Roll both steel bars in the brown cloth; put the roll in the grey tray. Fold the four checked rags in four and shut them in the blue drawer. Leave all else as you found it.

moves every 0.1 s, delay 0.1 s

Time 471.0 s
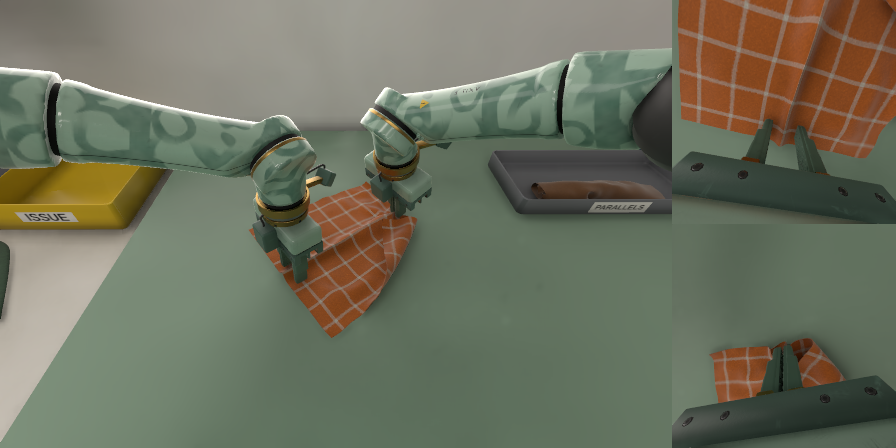C544 R532604365517596523560509420002e568525304 L485607331500600500560500420030e424525302 E500544

L499502500500500500490
L500502499500500500490
L500502499500500501494
L500502499500500501495
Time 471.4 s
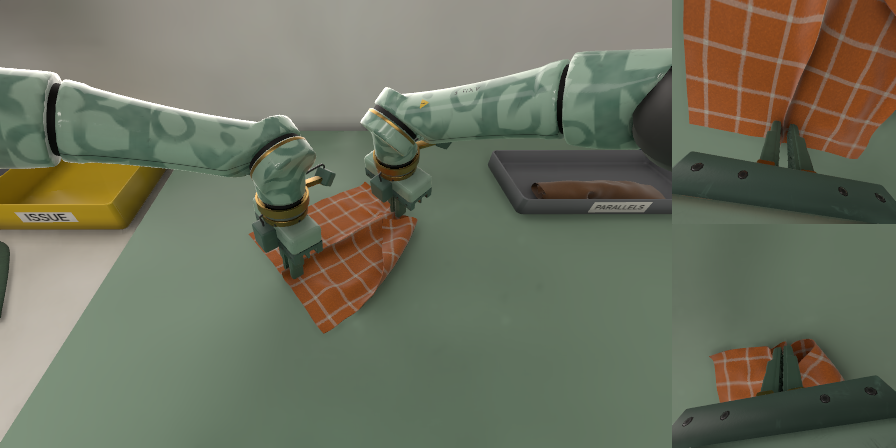C544 R532604365517596523560509420002e568525304 L484607331500600500560500420011e423526302 E500544

L500502499500500500500
hold
hold
hold
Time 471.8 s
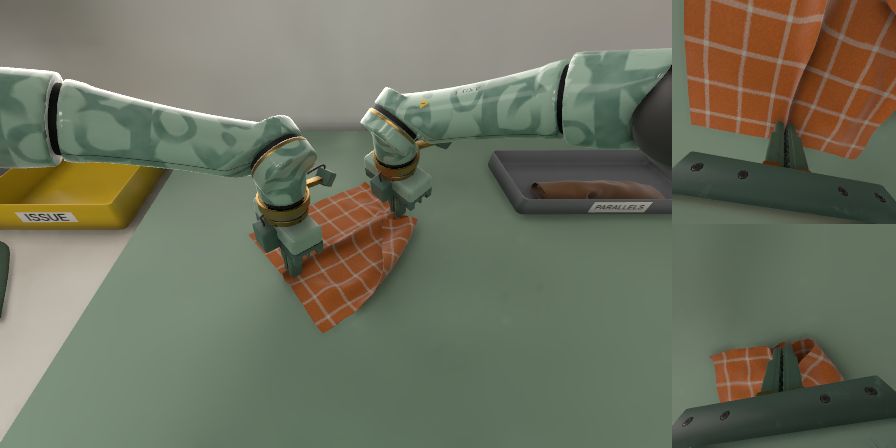C544 R532604365517596523560509420002e568525304 L484607331500600500560500420003e424525302 E500544

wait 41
R500496500499500499500 L500496499
R500491500498500499500 L500490498
R500486499497500498500 L500482498
R500483498497501497500 L501477497500501500500
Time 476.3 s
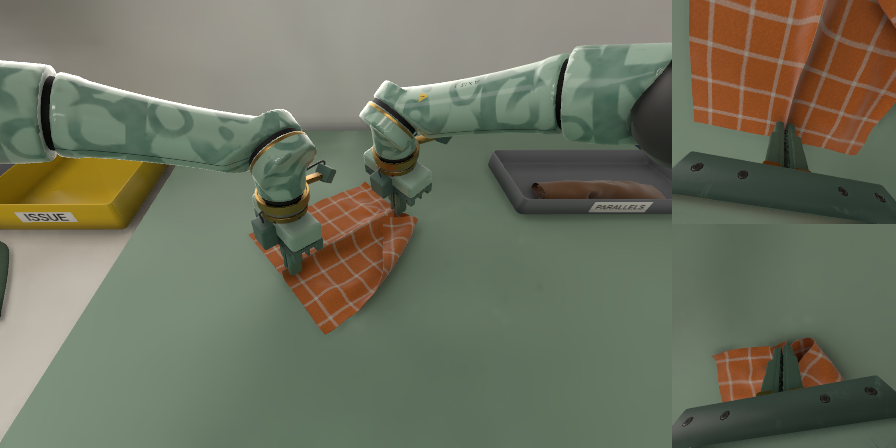C544 R532601365518596521560506420002e567524303 L484605331500600500560500420003e423524301 E500544

R500481498497501497500 L501475496
R500479499496501498500 L501475496
R501473499497499499500 L502470495500499500500
R500467498498498500500 L503466493500498500500
